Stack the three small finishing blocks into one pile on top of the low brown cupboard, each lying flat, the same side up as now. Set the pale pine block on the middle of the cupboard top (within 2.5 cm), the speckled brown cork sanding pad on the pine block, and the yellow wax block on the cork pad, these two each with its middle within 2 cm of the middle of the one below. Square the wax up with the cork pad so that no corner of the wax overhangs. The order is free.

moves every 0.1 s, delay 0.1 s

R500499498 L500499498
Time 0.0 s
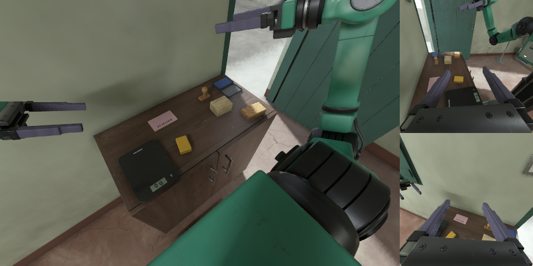C554 R513541358419533549554507584080e576586299 L430574314589530533540480411080e403577228

R500503500
R499509503
R499519508
R498529513
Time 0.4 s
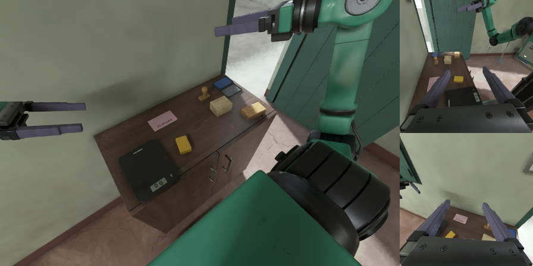C554 R513544359419533549554507584080e575587298 L430574314589530533540480411080e403577228

R498539517
R497545519499499498500
R498543517497496495500
R499537512495492490500
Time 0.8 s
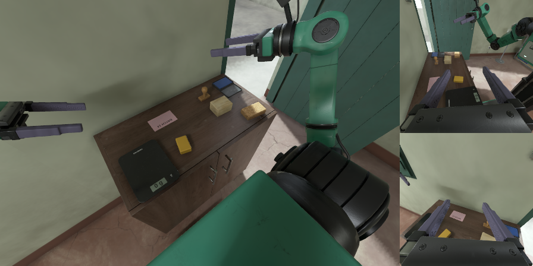C554 R512562367419535547553508585080e572594293 L430574314589530534540480411080e403577228

R499530508494490487500
R499524506494490486500
R500521504495490486500
R500520504495489486500
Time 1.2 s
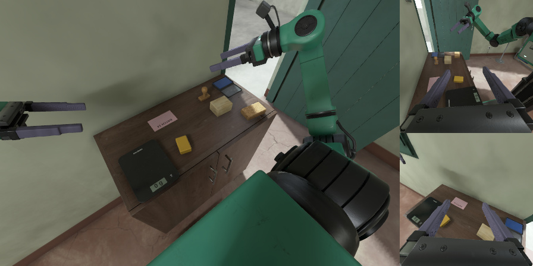C554 R511575371421553531541507591080e574589297 L430574314589530534540480411080e403577227

R501520504495489486500
R501520504496490486500
R501520504497490485500
R501520504498489485500
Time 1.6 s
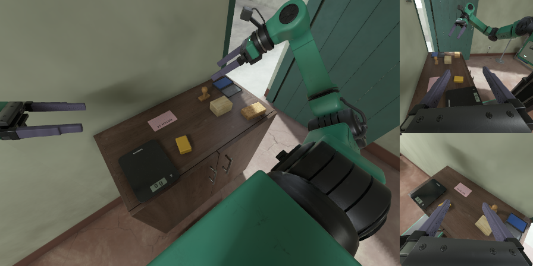C554 R511584374431570514526506596080e576577305 L430574314589530534540480411080e403577227

R503520505499490486500e493477517
R503520505499490486500e486487517
R503520505499490485500e480493518
R503520505500490485500
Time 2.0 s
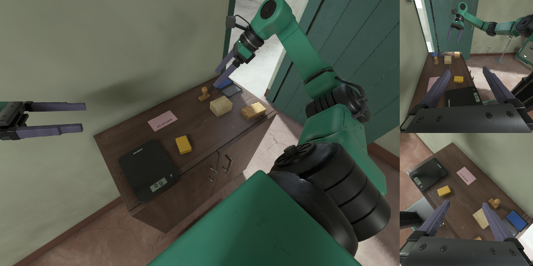C554 R513593377446584502511505599080e573568312 L430574314589530534540480411080e403577227

R502519506500489485500
R502519506501489485500
R501518506502489485500
R502518506502489485500
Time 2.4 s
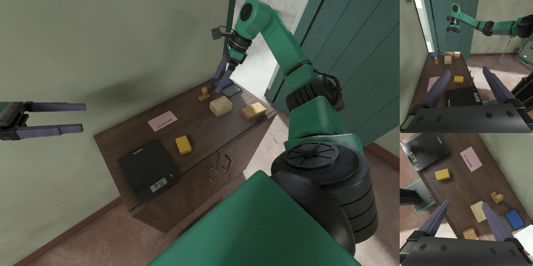C554 R514602380466594495496504600080e564567319 L430574314589530534540480411080e403577227

R503518506503489485500
R503518507504490485500
R503518508504490485500
R502517508504489486500
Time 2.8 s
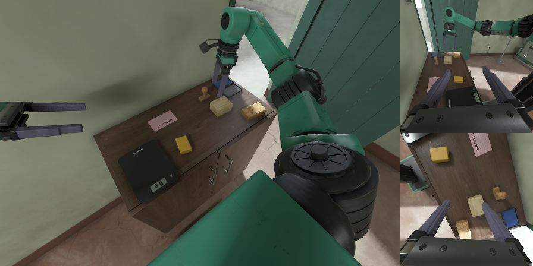C554 R515611383489599495481502598080e555566323 L430574314589530534540480411080e403577227

R502517508505489486500
R503517508506489486500
R504517508506489486500
R504516509507489487500
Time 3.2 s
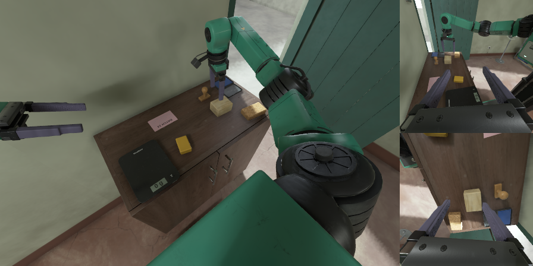C554 R516619388510599502465502594080e549566325 L430574314589530533540480411080e403577227

R504517509507489487500
R504518509508490487500
R505521509507490488500
R506524510507491490500
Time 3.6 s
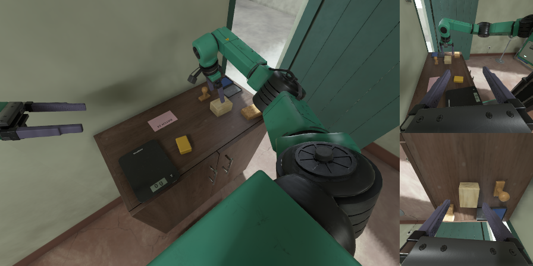C554 R518627392528595515451500587080e545568325 L430574314589530533540480411080e403577227

R507522508505494494500
R506517505 L501499499
R504510502501499499500
hold
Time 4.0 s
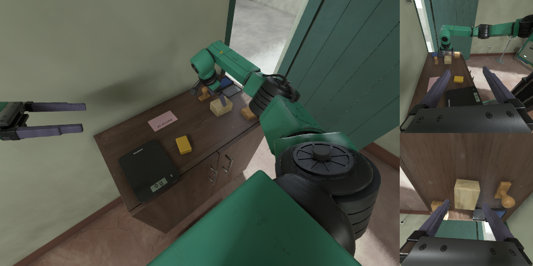C554 R521636396534591522444500583080e544571324 L430574314589530534540480411080e403577227

hold
hold
R501499498
R501500499
R502504499500501500500
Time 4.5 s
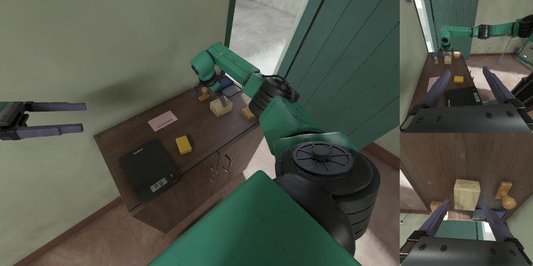C554 R521637396534591523444500583080e543571324 L430574314589530533540480411080e403577227

R504509500500502500500
R507516502500502501500
R509521504
R510522504501501500500
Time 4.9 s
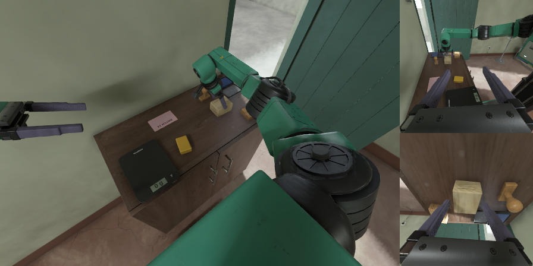C554 R523642397534591522446500584080e542572324 L430574314589530534540480411080e403577227

R508519503
R506513502
R503508500
R502503499
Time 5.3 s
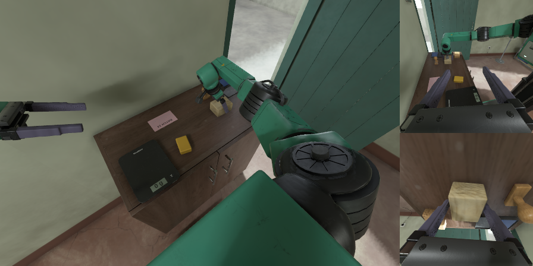C554 R526650399535591522447500585080e538574324 L430574314589530533540480411080e403577227

hold
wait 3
R500498498
R500497497
R500497497
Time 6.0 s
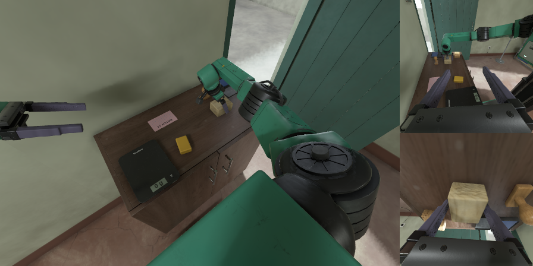C554 R526651399535591522447500585080e537574324 L430574314589530533540480411080e403577227

hold
hold
R500498498500500500482
hold
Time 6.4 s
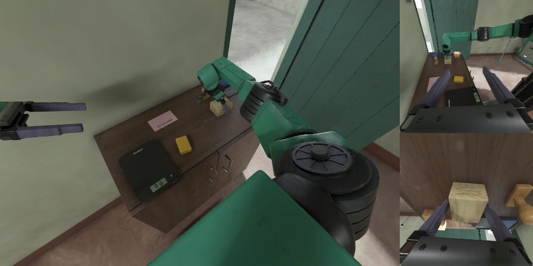C554 R526650399535591522447500585080e538574324 L430574314589530533540480411080e403577227

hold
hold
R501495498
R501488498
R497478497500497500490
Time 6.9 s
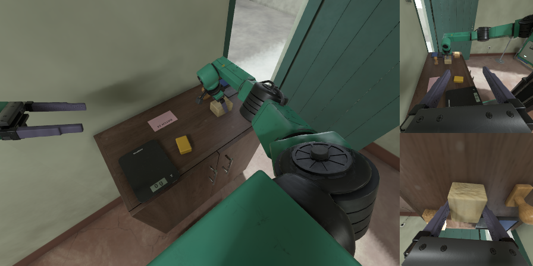C554 R526650399535591522447500585070e538574324 L430574314589530533540480411080e403577227

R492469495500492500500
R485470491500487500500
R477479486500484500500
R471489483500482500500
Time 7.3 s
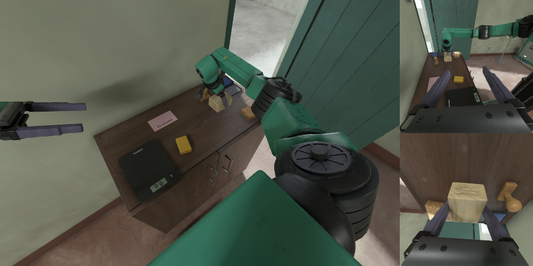C554 R522639397532591526438499578070e546572323 L430574314589530533540480411080e403577227

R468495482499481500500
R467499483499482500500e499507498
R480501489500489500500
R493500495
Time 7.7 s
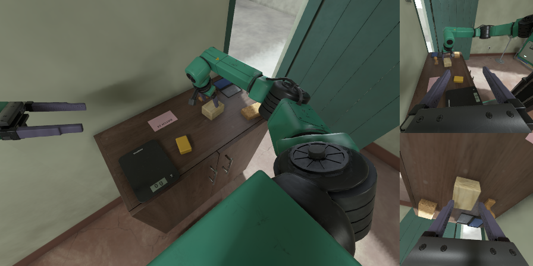C554 R509636390524591534419500558060e549573323 L430574314589530533540480411080e403577227

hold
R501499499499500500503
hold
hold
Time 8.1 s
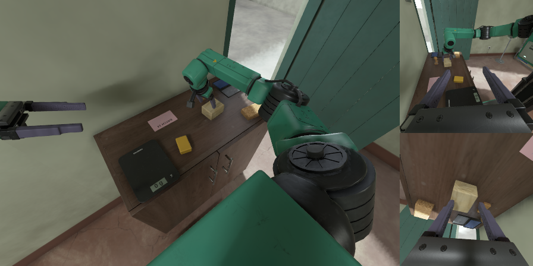C554 R508637389523591534417500556060e549573322 L430574314589530533540480411080e403577227

R501499499500502500518
R502499499500505500500
R503499499500508500500
R503499499500511500500
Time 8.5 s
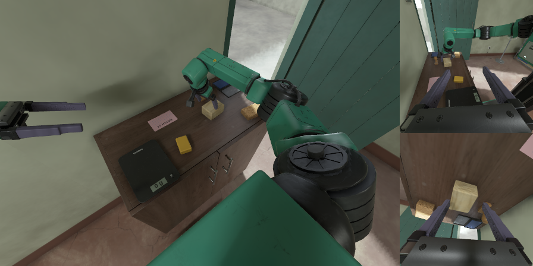C554 R508637390524591533419500558080e548573323 L430574314589530533540480411080e403577227

R503499499501512500500
R503499499501511500500
R505499500500508500500
R506499501500505500500
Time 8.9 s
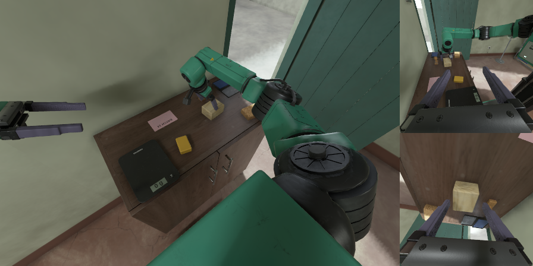C554 R509637390529591529429500571080e545573323 L430574314589530534540480411080e403577227

hold
R502499499
hold
hold
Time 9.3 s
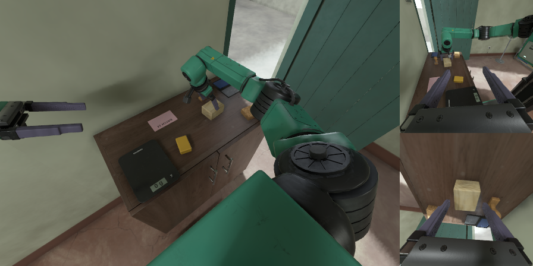C554 R511637390530591527433500574080e545573323 L430574314589530533540480411080e403577227

R502503500
R504508502
R506515504
R508521505
R508522505
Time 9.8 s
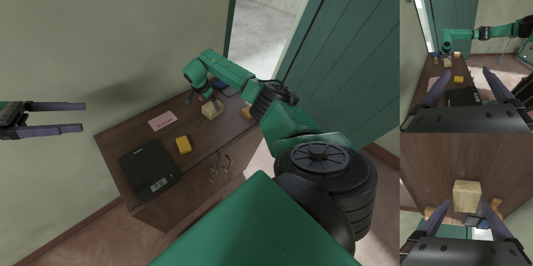C554 R512641392530591527433500574080e544574323 L430574314589530534540480411080e403577227

R506519504
R505513503
R503508501
R502503500
